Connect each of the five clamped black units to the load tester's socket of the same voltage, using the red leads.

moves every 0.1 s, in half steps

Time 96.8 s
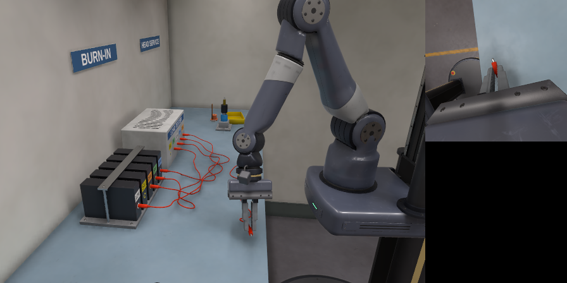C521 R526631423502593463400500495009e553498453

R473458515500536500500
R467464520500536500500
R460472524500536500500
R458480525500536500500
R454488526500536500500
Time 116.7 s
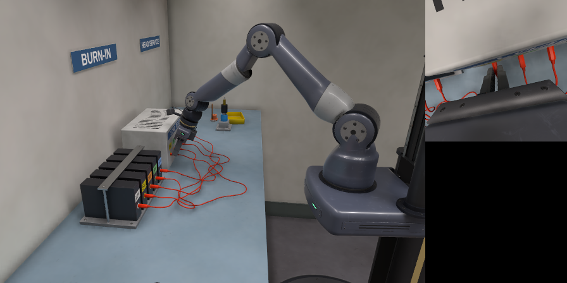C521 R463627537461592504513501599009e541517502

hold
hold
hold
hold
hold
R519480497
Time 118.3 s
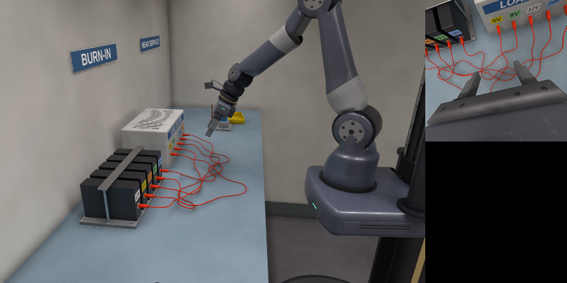C521 R498598525453588504508500600079e575489487

R541470484
R522484492500498500500
R507494496
hold
hold
hold
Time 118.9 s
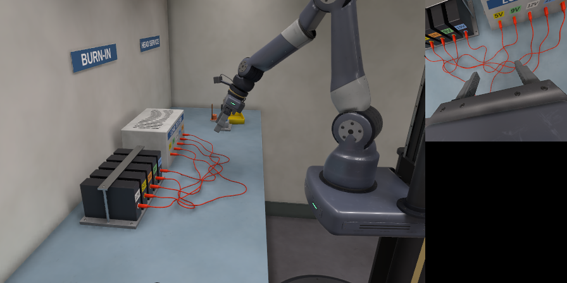C521 R504594523452588503507500600080e581486483

hold
R498500501
hold
hold
hold
hold
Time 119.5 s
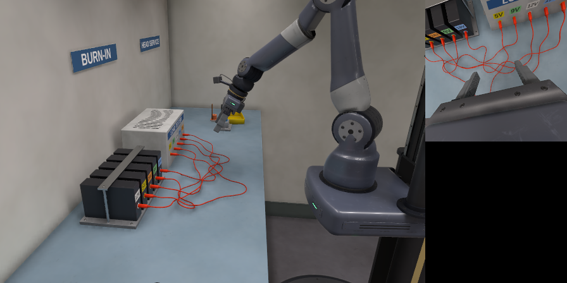C521 R504594523452588503507500600080e581486483

hold
hold
hold
hold
hold
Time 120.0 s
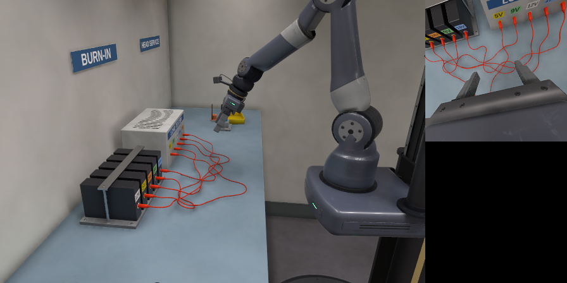C521 R504594523452588503507500600080e581486483

done
